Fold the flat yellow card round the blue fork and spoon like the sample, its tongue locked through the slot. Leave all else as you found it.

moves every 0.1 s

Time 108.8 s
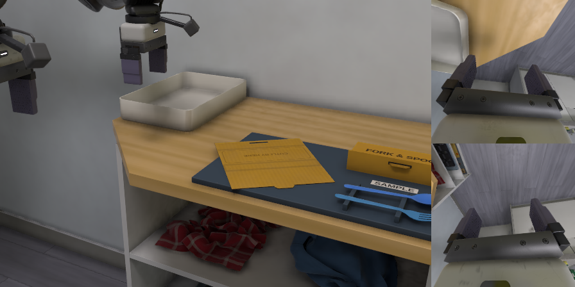C522 R430560413500600500463500407094e358521374 L467569506500600500463500407094e427528577

hold
B503500503
B509500513
B518500525
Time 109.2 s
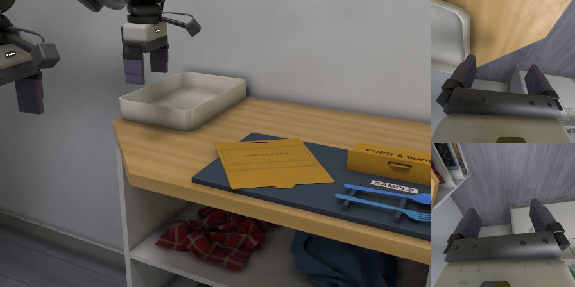C522 R432561414500600500464500407094e361521374 L468569508500600500464500407094e428528578

B528499538
B537498548
B544497557
B550495565
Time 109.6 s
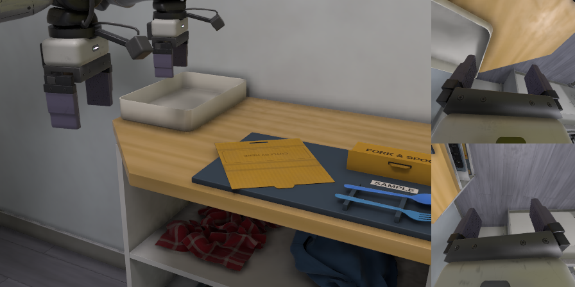C522 R461561424500600500480500402094e392521373 L482569522500600500480500402094e429528584

B554492571
B556488575
B556485577
B555482576
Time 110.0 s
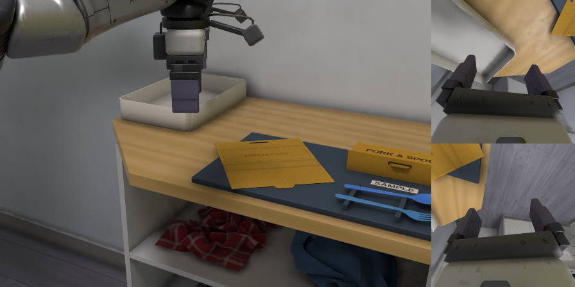C522 R497560440500600500503500400094e440521376 L495569541500600500503500400094e430528590

B552479573
B547478567
B540478560
B532480551
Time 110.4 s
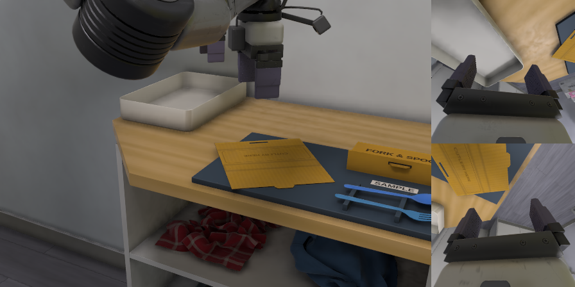C522 R521560455500600500521500402094e482521383 L501568554500600500521500402094e428528590

B525484542
B518488531
B510492518
hold
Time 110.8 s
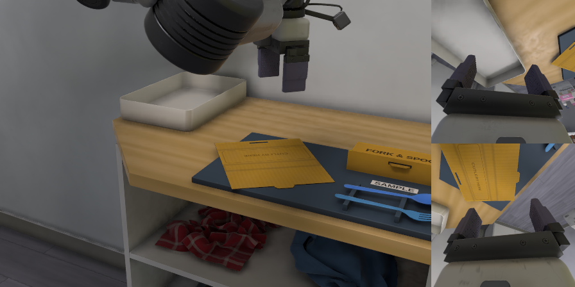C522 R532560464500600500530500405094e500521388 L502569560500600500531500405094e425528589

hold
hold
hold
hold
